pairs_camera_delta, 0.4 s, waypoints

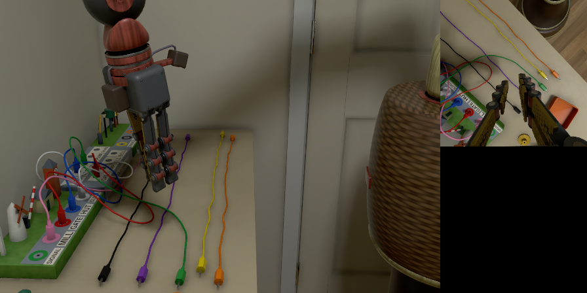R -101 41 704, 13 87 48, 69 26 -67, 21. Base. Camera 433, -1 -93 -36

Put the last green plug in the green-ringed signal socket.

position x=+31 y=+36 z=-41 rotation rx=-10.3 ry=-31.3 rz=-6.1 | base forward=+0 left=+0 turn_left=+0.0
